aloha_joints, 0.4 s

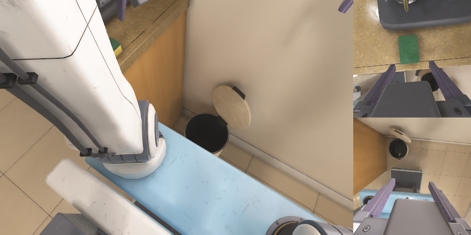R joints -21 0 85 0 95 21, 578 -68 1170, 0 0 -100, 0 -100 0, 80. L joints 36 -11 130 -20 51 65, 479 409 1014, 0 34 -94, 100 -1 0, 80. Torso joints 622. Camera 213 35 1343, 38 25 -89, 54 -84 0
[0.621, -0.196, 2.265, -0.355, 0.896, 1.143, 1.00, -0.374, -0.007, 1.485, 0.000, 1.664, 0.374, 1.00, 0.622]

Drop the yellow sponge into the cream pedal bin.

[0.687, -0.197, 2.252, -0.349, 0.891, 1.075, 1.00, -0.374, -0.007, 1.485, 0.000, 1.663, 0.374, 1.00, 0.622]
